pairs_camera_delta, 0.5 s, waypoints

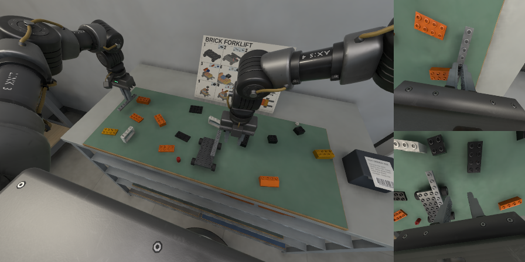R 133 34 591, 0 62 78, 97 20 -16, 36. L -335 -163 781, 0 62 79, -91 -32 25, 9. Base. Head 19 52. Camera 583, 0 -62 -78

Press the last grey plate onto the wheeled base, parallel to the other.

R: position x=+136 y=+5 z=-5 rotation rx=+0.1 ry=-3.4 rz=-4.2 grip=+44 | L: position x=+48 y=+23 z=-24 rotation rx=-0.4 ry=+14.2 rz=+18.2 grip=-9 | base forward=+0 left=+0 turn_left=+0.0
